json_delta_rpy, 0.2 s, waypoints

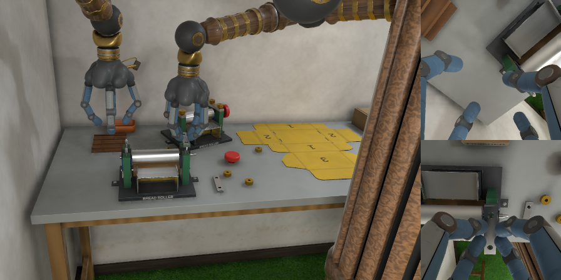R 443 339 160, 1 1 -100, -80 -60 -2, 18, tips 0 -20 176, 18 4 176, 3 18 176, -20 -4 176. L 537 536 188, 0 0 -100, -15 -99 0, 55, tips 0 37 179, 67 0 179, 0 -37 179, -67 0 179. Base. Camera -489 649 594, 84 -35 -41, -36 -93 6

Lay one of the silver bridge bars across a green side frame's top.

{"right": {"position": {"x": 0.4, "y": -0.2, "z": -1.9}, "grip": 0.02, "thumb": {"thumb_x": 0.0, "thumb_y": 4.2, "thumb_z": -2.1}, "index": {"index_x": -8.5, "index_y": -4.1, "index_z": -4.7}, "middle": {"middle_x": -3.8, "middle_y": -8.5, "middle_z": -4.7}, "ring": {"ring_x": 9.9, "ring_y": 4.5, "ring_z": -5.1}}, "left": {"position": {"x": 0.1, "y": 0.1, "z": -0.1}, "thumb": {"thumb_x": 0.0, "thumb_y": 0.1, "thumb_z": 0.0}, "index": {"index_x": 0.1, "index_y": 0.0, "index_z": 0.3}, "middle": {"middle_x": 0.0, "middle_y": -0.1, "middle_z": 0.0}, "ring": {"ring_x": 0.4, "ring_y": 0.0, "ring_z": 0.0}}, "base": {"forward": 0.1, "left": 0.0, "turn_left": 0.0}}
